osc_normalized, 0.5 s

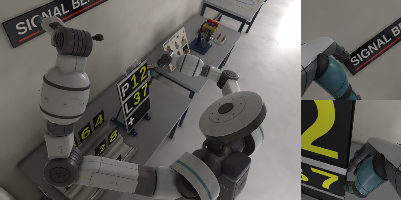R 777 -285 300, -28 37 -88, 95 22 -21, 26, tips 20 35 153, 30 81 155, 5 81 155. L 718 338 962, 49 0 -87, -87 0 -49, 119, tips 21 14 152, 30 -130 154, 6 -130 154. Camera -5 595 1511, 40 -50 -77, -68 -73 11

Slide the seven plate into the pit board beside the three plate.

[-0.065, -0.182, 0.059, -0.006, -0.004, 0.003, 0.56, 0.010, 0.001, 0.002, 0.000, 0.000, 0.000, 0.000, 0.000, 0.000, -0.002, 0.004, 0.000, 0.000, 0.000, 0.000, -1.00, 0.000, 0.000, 0.000, 0.000, 0.000, 0.000, 0.000, 0.000, 0.000]
